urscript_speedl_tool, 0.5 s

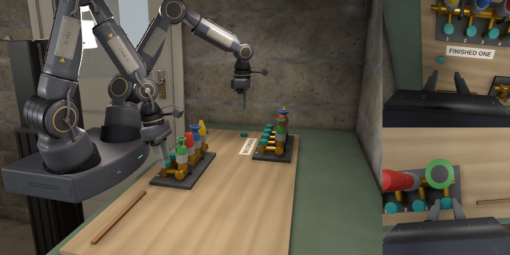R -92 376 945, 20 98 -7, -32 0 -95, 29. L 201 302 1348, 0 100 0, -32 0 -95, 40. Base. Camera 447, -1 27 96, 100 3 0

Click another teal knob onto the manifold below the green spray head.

speedl(in_tool([-0.001, -0.001, -0.002, 0.00, -0.01, -0.01]), a=5) # right
rq_move(153) # right
speedl(in_tool([-0.001, 0.000, 0.000, 0.00, 0.00, 0.00]), a=5) # left
rq_move(162) # left
set_base([0.000, 0.000, 0.000])
